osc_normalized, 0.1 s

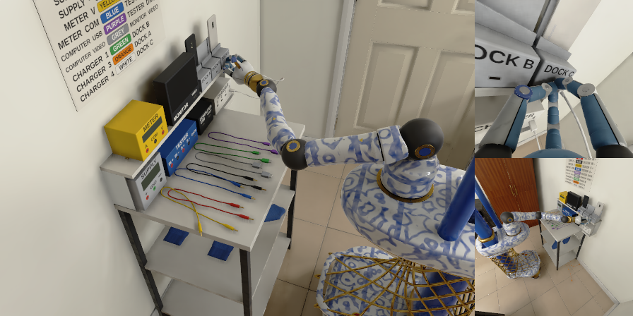R 777 -345 1001, 83 -55 0, -55 -83 1, 0, tips 0 -1 143, 9 4 146, -9 4 146. Base. Camera 180 912 1749, 31 -67 -67, -92 -38 -4

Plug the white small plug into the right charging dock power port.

[-0.003, 0.002, 0.000, 0.000, 0.000, 0.000, 1.00, 0.000, 0.000, 0.000, 0.003, 0.008, 0.002, -0.004, 0.008, 0.002, 0.000, 0.000, 0.000]
